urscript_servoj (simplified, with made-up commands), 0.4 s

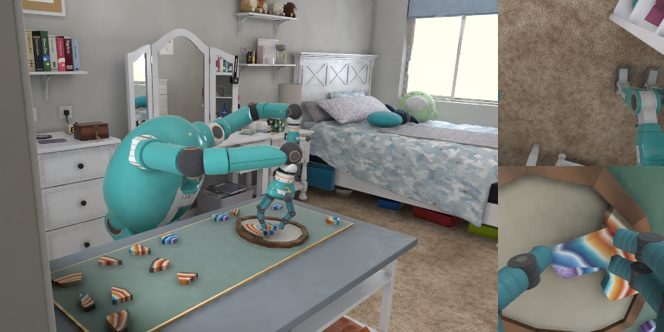R joints 115 58 -72 72 -84 105 2, 589 -231 64, -17 -10 -98, -76 -62 20, 44, tips 0 -31 145, 12 31 147, -12 28 146. L joints 58 106 -16 112 -73 95 -57, 428 406 110, 0 0 -100, 0 -100 0, 126, tips 0 75 145, 12 -74 147, -12 -74 147. Torso joints 342. Base. Camera 1044 -1413 575, -40 88 -25, 91 42 2
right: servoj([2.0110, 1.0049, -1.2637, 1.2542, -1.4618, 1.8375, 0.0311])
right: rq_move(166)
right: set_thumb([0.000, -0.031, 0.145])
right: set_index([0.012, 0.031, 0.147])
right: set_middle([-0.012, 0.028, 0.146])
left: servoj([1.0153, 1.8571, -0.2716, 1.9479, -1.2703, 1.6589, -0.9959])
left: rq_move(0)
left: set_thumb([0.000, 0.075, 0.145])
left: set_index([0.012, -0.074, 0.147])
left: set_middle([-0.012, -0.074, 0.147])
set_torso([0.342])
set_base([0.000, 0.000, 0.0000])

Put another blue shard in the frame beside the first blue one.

right: servoj([2.0041, 1.0036, -1.2764, 1.2829, -1.4920, 1.8214, 0.0571])
right: rq_move(196)
right: set_thumb([0.000, -0.021, 0.143])
right: set_index([0.012, 0.021, 0.145])
right: set_middle([-0.012, 0.021, 0.145])
left: servoj([1.0155, 1.8562, -0.2717, 1.9475, -1.2710, 1.6596, -0.9958])
set_base([0.000, 0.000, 0.0001])
